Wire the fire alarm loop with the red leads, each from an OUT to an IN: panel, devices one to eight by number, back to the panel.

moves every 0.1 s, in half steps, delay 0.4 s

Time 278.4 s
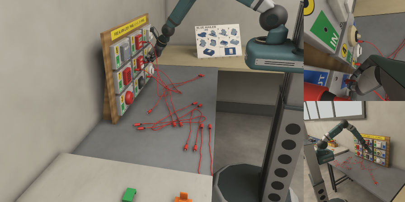C526 R488603606422560479531564570000t515537624i516559626m507545563e573490564

R519512494506502513500i500502499m500499507
R520508492506502513500t500498501m500500505
R516504494505502512500m500500503
R510502496m500500502
R506502497501500501500
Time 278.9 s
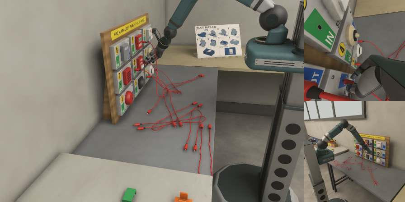C526 R489604605419556481528564572008t515531624i515565626m507543565e573489564

Ri500499500m499500502
Rm499500502
Rm500500502
Rm500500502
Rm500500502
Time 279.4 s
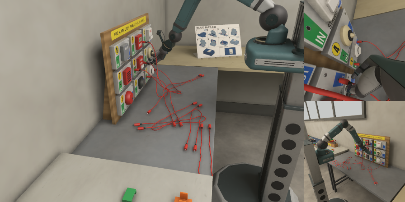C526 R492605604416551484524563574009t515530625i515565625m507543570e573489564

hold
R497502497
R496506496499500501500t500506500i500496500
hold
R499500499i500496500
Ri500499500
R501500499t501505498i501495498m500501500
Rt500501500i500497500m500501501
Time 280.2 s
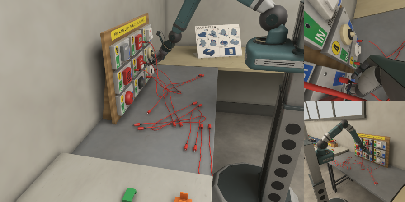C526 R492606603415551484524564573006t515532625i515563625m506543574e573489563

Rt501504499i501496499m500501500
R498496504500500500500t501508498i501493498m500500497
R495492507t501510497i501492497
R491490508t501506498i501495498m500500497
R487492507t502508498i501493498m500500497
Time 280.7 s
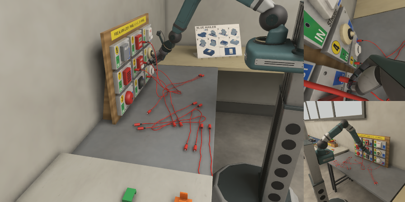C526 R492606603415551484524564573000t515537624i516558625m506544574e573489563

R483494508t502509497i501491497m500500497
R478496506t503510496i502489496m500500497
R476496506t503511496i502487495m500500497
R474494505t504511496i502486495m500500497
R474494505m500500497
